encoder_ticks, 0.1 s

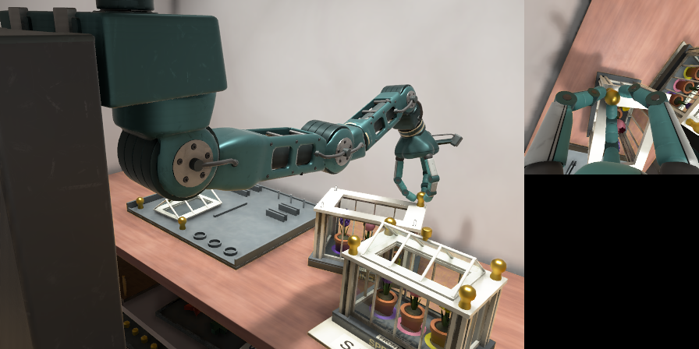R joints 7 75 36 -11 -73 170, 724 -140 184, -8 -28 -96, -100 6 7, 22, tips 0 -18 152, 18 11 153, -16 10 152. Torso joints 588. Base. Camera -274 -434 573, 74 58 -34, 62 -78 2
2127,2904,2454,1925,1214,3979,22,0,-18,152,18,11,153,-16,10,152,588,0,0,2048

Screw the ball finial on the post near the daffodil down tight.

2127,2904,2456,1925,1212,3980,27,0,-22,152,21,12,153,-20,11,152,588,0,0,2048
